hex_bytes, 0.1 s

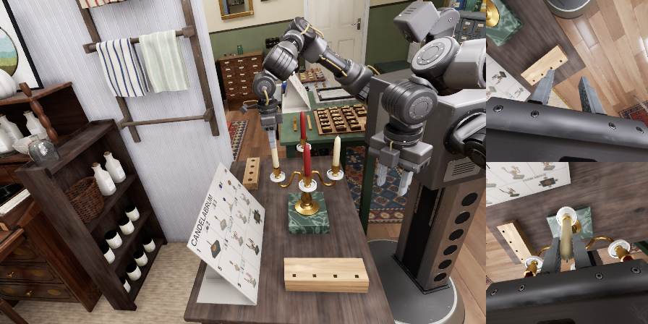R 40 433 824, 4 100 0, 13 0 99, 19. L 294 419 504, 0 100 3, 56 2 -83, 41. Base. Camera 780, -8 51 85, 99 15 0

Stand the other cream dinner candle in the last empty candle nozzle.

7FE7FF81B800800800EA7800800800800800800A11800800800
